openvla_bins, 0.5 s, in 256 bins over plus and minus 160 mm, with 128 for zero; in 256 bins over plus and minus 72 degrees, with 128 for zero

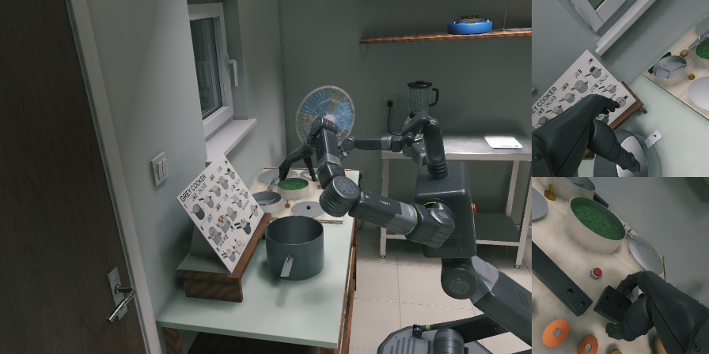R 328 16 2231, 7 92 38, -97 -3 24, 62, tips 15 9 124, 24 85 126, 6 85 125, -10 40 66, -22 39 60. L 123 1 1595, 7 92 38, 93 8 -37, 96, tips 15 12 123, 21 -106 124, 4 -106 125, -13 -107 122, -28 -104 102. Base. Camera 911, -7 -92 -38

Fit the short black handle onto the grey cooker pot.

128 128 128 128 128 128 88 129 146 126 127 118 127 128 118 126 128 128 126 129 128 126 128 128 128 128 128 128 255 128 128 128 128 128 128 128 128 128 128 128 128 128 128 128 128 128 128
